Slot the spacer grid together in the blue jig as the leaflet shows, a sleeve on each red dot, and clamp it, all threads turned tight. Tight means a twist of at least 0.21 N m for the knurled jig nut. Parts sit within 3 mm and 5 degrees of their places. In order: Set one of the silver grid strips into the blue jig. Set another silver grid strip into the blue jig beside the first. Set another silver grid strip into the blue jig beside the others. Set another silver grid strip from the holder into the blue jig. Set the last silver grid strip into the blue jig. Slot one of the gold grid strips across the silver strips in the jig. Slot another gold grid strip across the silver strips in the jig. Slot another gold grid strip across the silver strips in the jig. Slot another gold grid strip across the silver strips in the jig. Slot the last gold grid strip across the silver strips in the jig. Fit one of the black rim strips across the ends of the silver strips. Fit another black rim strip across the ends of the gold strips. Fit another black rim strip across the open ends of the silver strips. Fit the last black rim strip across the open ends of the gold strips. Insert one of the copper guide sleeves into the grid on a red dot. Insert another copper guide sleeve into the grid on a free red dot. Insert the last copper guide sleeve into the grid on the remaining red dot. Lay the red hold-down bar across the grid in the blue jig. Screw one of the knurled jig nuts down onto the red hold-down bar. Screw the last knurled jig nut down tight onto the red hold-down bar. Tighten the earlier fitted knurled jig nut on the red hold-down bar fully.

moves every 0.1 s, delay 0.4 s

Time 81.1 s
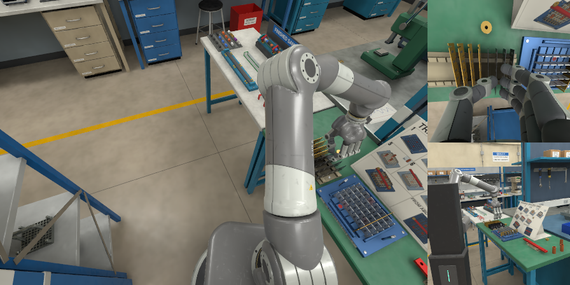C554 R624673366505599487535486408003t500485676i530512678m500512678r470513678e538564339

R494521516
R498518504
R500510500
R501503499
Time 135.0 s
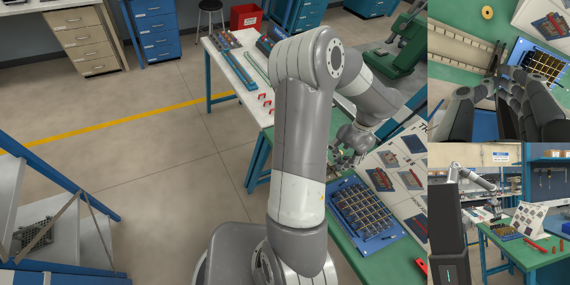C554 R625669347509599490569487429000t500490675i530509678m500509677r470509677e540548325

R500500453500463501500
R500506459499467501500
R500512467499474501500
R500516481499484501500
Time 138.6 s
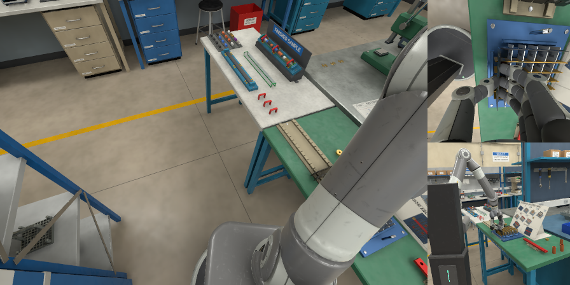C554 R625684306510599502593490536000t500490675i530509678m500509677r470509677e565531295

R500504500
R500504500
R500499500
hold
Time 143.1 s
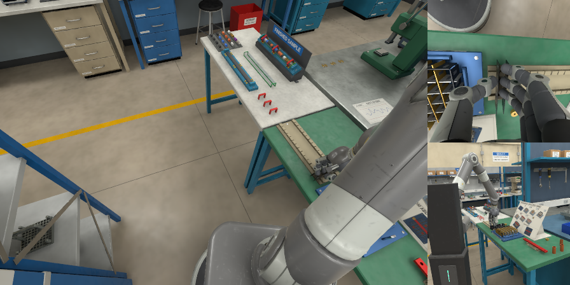C554 R617687345494599515464484592004t500486676i530513678m500513678r470513678e577537298

hold
hold
R500500500
hold
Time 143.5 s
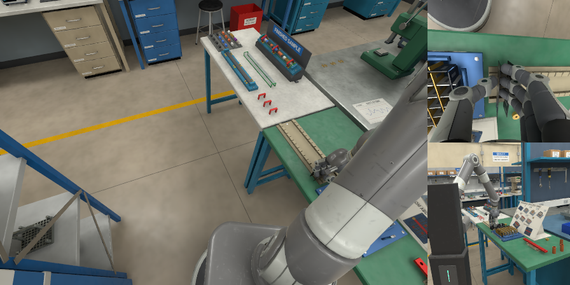C554 R618690345494599515464484592004t500486676i530513678m500513678r470513678e579539300

Rt500503500i500495500m500495500r500496500
Rt500504500m500494500r500495500
Ri500494500r500495500
Rt500499500i500498499m500498499r500499499
Rt500509496i500494497m500494497r500495498
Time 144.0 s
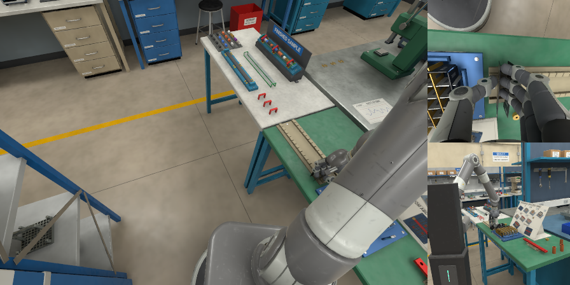C554 R618690344494599515464484592003t500486676i530513678m500512678r470513678e579539300

Rt500519490i500489494m500488494r500490495
Rt500526485i500485493m500484492r500486493
R500499499m500485493
R500496499m500485493r500486494
R500491500t500524487
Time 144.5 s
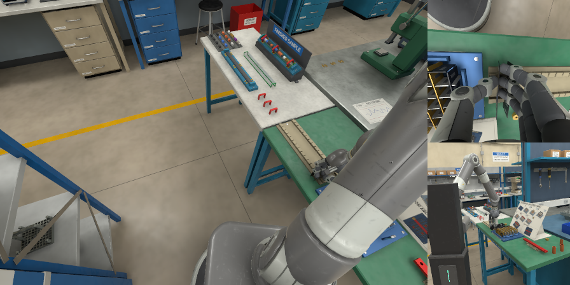C554 R618690345494599515464484592000t500488675i530509678m500509678r470509678e579539300

R500485500
R500480500
R499473501
R500467498
R507466485
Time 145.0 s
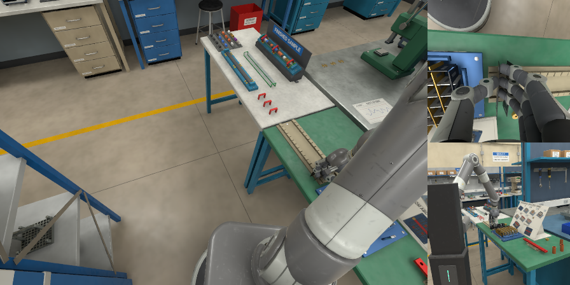C554 R617688345494599515464484592000t500490674i530508678m500508678r470508677e578538299

R513471471499500500500
R519483457
R523495448498500500500
R524500443
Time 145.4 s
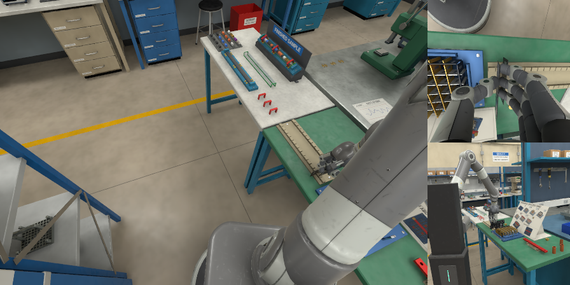C554 R618677344494599515464484592000t500490674i530508678m500508678r470508678e572533294

R525500442498500499500
R525500442498500499500
R524501443497500499500
R523505448
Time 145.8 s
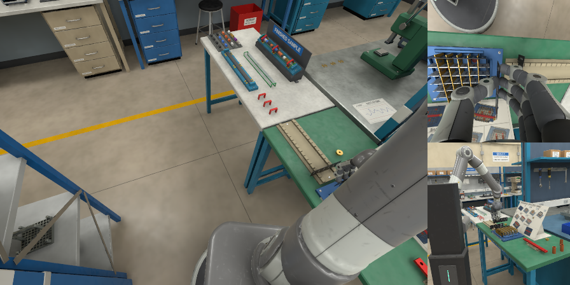C554 R625669327495599514464485592000t500490674i530508678m500508678r470508678e570529284

R519510457
R512516473
R505518489
R501512498
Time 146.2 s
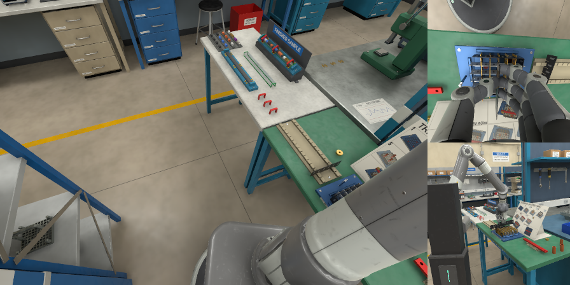C554 R637669301496599511464488592000t500490674i530508678m500508678r470508678e574528277

R500505500499500499500
hold
hold
hold
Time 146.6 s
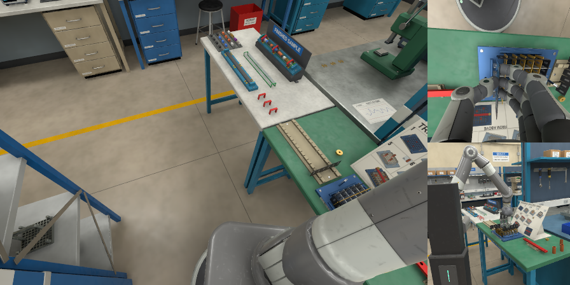C554 R642675288496599511464488592000t500490674i530508678m500508678r470508678e581531275

R500500500
R499502501
R499504501
R500505500
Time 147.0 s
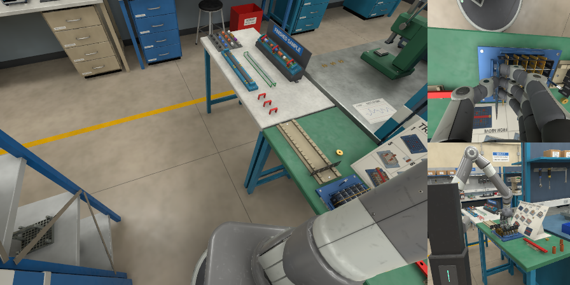C554 R642676288496599510464489593000t500490674i530508678m500508678r470508678e582531276

R500504500
R499503500
hold
R501501500
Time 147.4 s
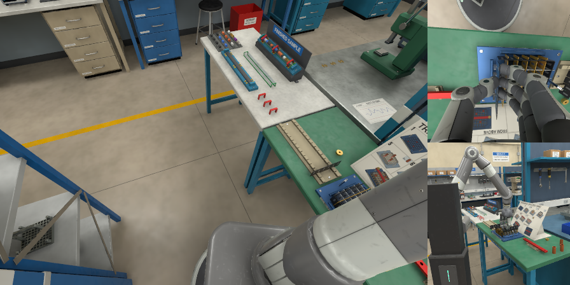C554 R642678288496599510464489593000t500490674i530508678m500508678r470508678e583532276

hold
R500502500
R499503500
R500504500
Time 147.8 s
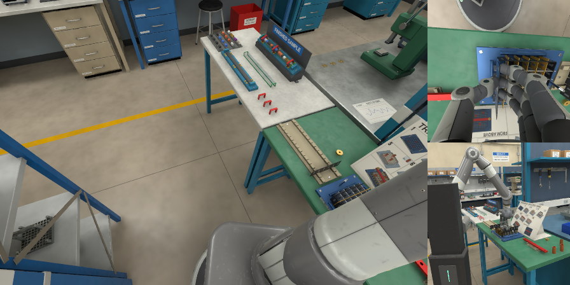C554 R642679288496599510464489593000t500490674i530508678m500508678r470508678e584532276

R500504500
R500504500
R500504500
R500505500
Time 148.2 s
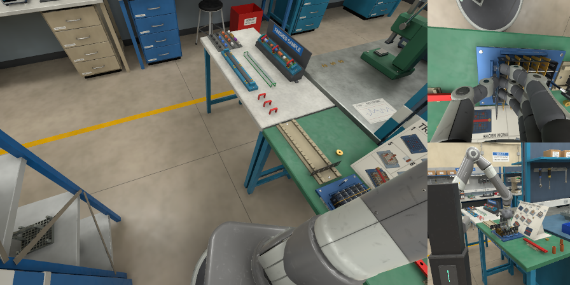C554 R642680288496599510464489593000t500490674i530508678m500508678r470508678e585533277

R500505500
R500504500
R500504500
R500504500
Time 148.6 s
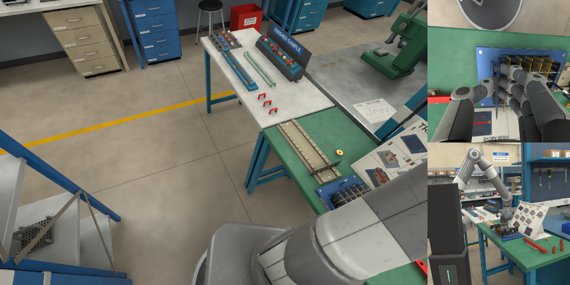C554 R642682288496599510464489593000t500490674i530508678m500508678r470508678e586534277

R500505500
R499505499
R499504499
R500504500
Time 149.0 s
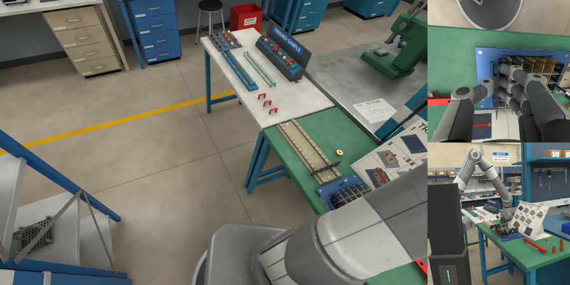C554 R642684288496599510464489593000t500490674i530508678m500508678r470508678e588535277

R500504500
hold
hold
hold
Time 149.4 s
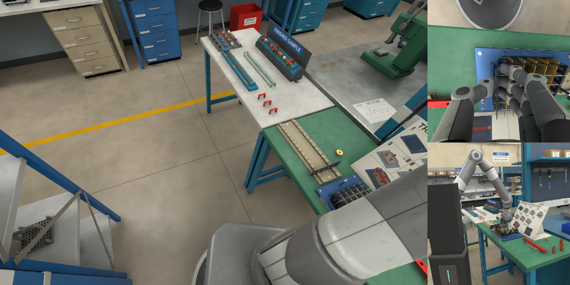C554 R642686288496599510464489593000t500490674i530508678m500508678r470508678e589536278

Rt500512494i500493497m500492497r500493497
Rt500501500i500499500m500499500r500499500
Rt500499500i500501500m500501500r500501500
Rt500498500i500503500m500502500r500502500
hold
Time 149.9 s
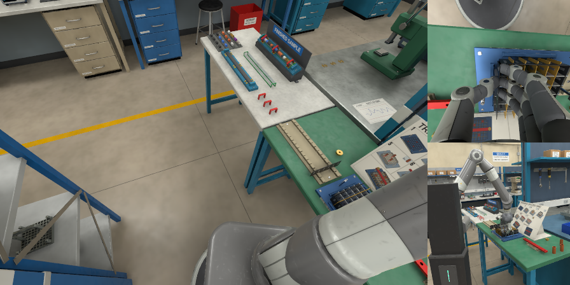C554 R642687288496599510464489593000t500490674i530508678m500508678r470508678e590536278

hold
hold
Rr500501499
R500493500
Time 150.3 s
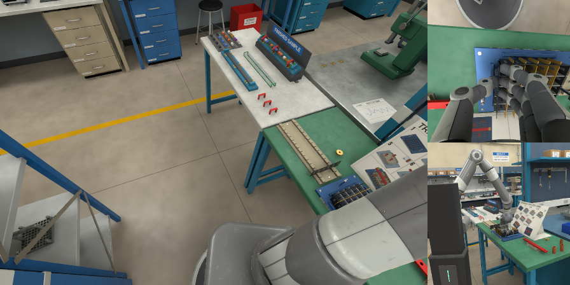C554 R642687288496599510464489593000t500487675i530510678m500510678r470510678e590536278

R500481500r500501500e484492502
R498472506t500501499e476488501
R494469517t500499500i500502500m500502500r500501501e474487499
R490475531t500499501
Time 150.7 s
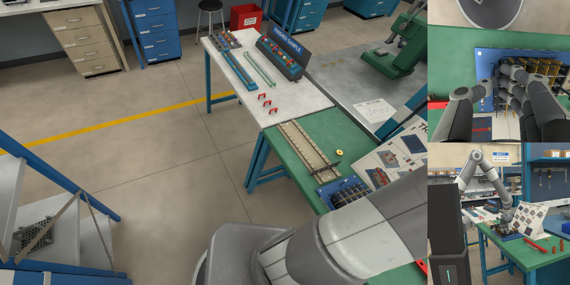C554 R642687288496599510464489593001t500487675i530511678m500511678r470511677e590536278

R486488545500500501500t500498501r500501500
R484498554501500501500r500501500
R483501557
R482500558502500501500
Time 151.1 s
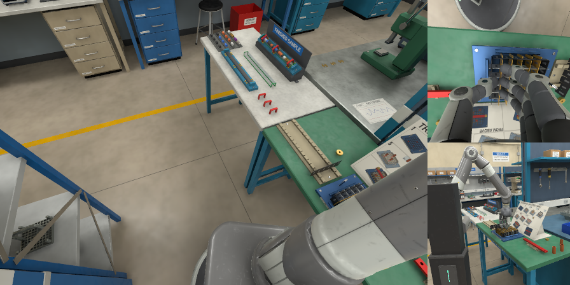C554 R641675293497599510464489593001t500487675i530512678m500511678r470512678e581531278

R481500558
R482500558502500501500
R482500557
R483505552502500500500
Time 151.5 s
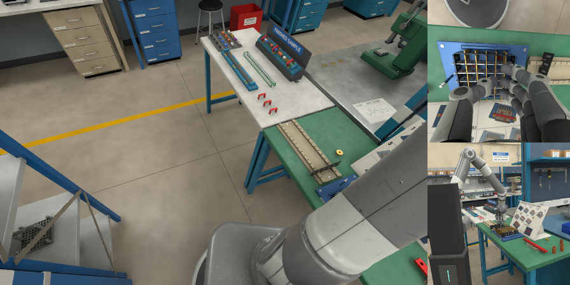C554 R633673317496599511464488593003t500486675i530513678m500513678r470513678e575531284

R487513543502500500500
R492519528
R496521513
R499516503
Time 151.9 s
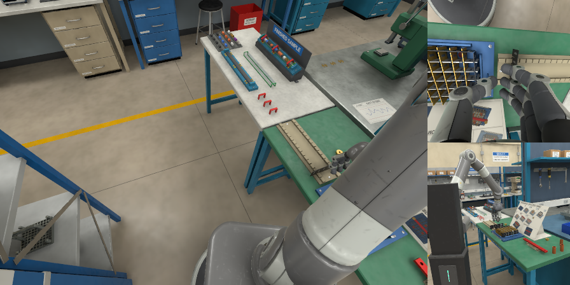C554 R625673343495599513464486592004t500486675i530513678m500513678r470513678e573533293

R500507499
R500502499
hold
hold
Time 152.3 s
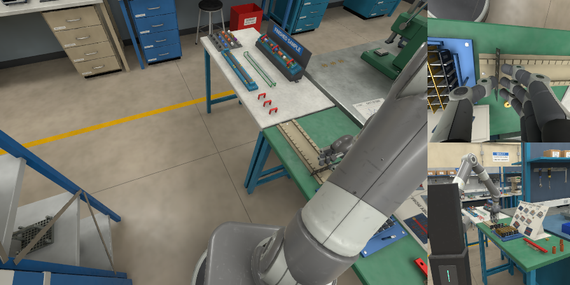C554 R621682353494599514464485592004t500486675i530513678m500513678r470513678e575538302

hold
R500506499501500500500
R501513499
R501513499
R500509500
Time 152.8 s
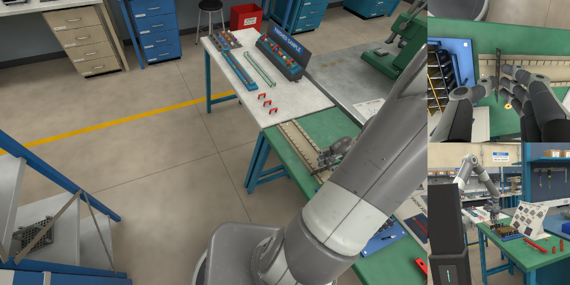C554 R622683353494599514464485592004t500486675i530513678m500513678r470513678e576539302

R499507500e503504505
R500506499e503504504
R501505499e503503502
R501504499e503503502
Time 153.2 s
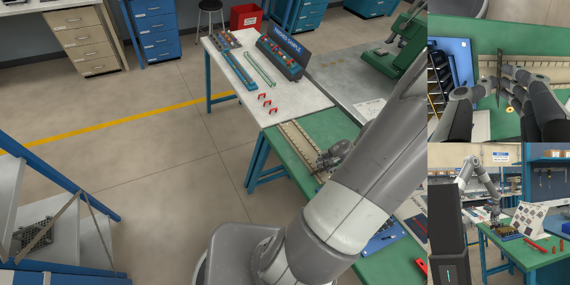C554 R622687353494599515464484592004t500486675i530513678m500513678r470513678e578541303

R500502499e501502501
Re500501500
hold
hold
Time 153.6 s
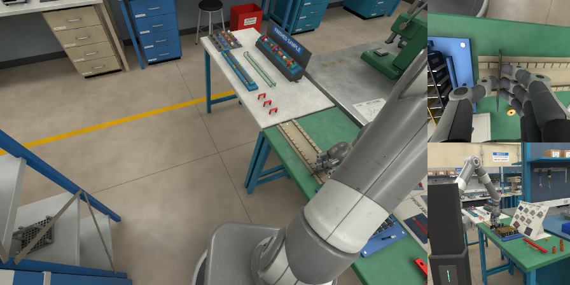C554 R622690352494599515464484592004t500486675i530513678m500513678r470513678e580542305

Rt500503500i500496500m500495499r500496500
Rt500504500m500494499
Ri500496500m500498500r500495500
Rt500504501i500501500m500501500r500501500
Rt500508496i500495498m500494498r500495498
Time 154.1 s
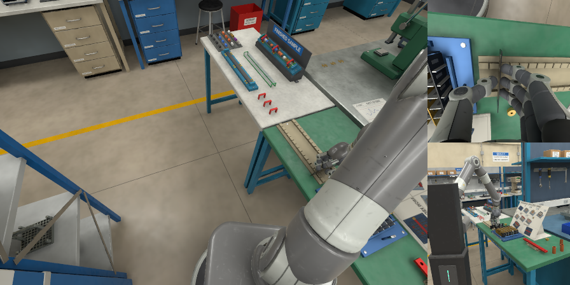C554 R622690352494599515464484592004t500486675i530513678m500513678r470513678e580543305

Rt500518490i500490495m500488494r500490495
Rt500524485i500484493m500483492r500484493
hold
Rt500523487
hold
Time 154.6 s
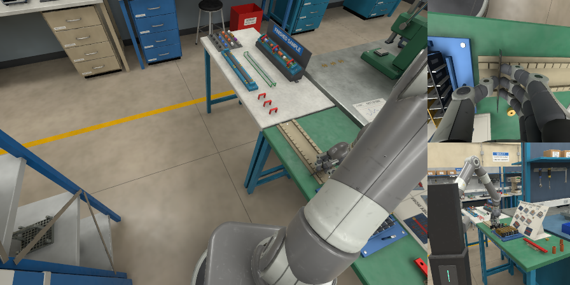C554 R622690352494599515464484592000t500490676i530511678m500511679r470511678e580543305

Rm500484493
R500499500
R500496500
R500491500
R500485500
R500481501
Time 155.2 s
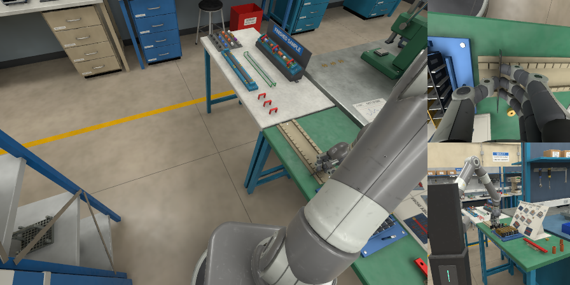C554 R622690352494599515464484592000t500491674i530510677m500510678r470510678e580543305

R500475501500500501500
R501470499500498501500
R508467492500491500500
R516468485499483500500
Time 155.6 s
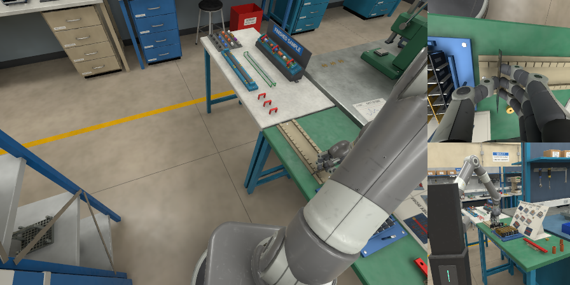C554 R622687353494599515464484592000t500491674i530510677m500509678r470510678e578541304

R527480477499473500500
R534493471499465499500
R537500467499462499500
R537500467499461499500
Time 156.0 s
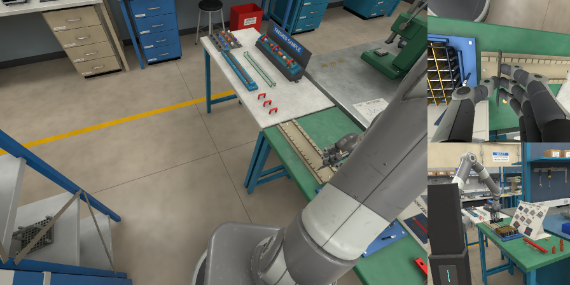C554 R623674351493599515459484590000t500491674i530509677m500509678r470510678e574535297

R537500467499461499500e523509494
R534500469499463498500
R525500477499472498500
R516500485500482499500
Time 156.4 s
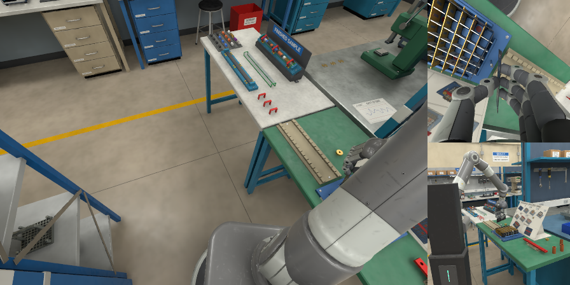C554 R637669339488599509421485560000t500491674i530509677m500509678r470510678e582536291

R512500489500487499500e510504491
R511501490500488499500e514504482
R511501489500488500500e519504473
R512500488500487500500e522506466
